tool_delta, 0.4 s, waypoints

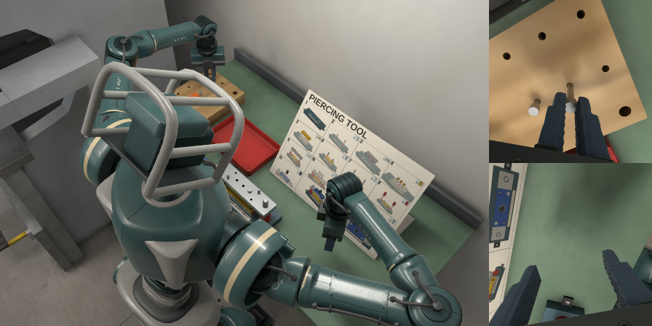R 198 1008 526, 1 100 0, -31 0 -95, 66. L -143 1053 1164, 0 100 0, 100 0 4, 12. Base. Camera 1160, -2 80 60, 100 2 0

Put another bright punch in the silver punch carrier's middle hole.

L443513467500500490488 B500500500
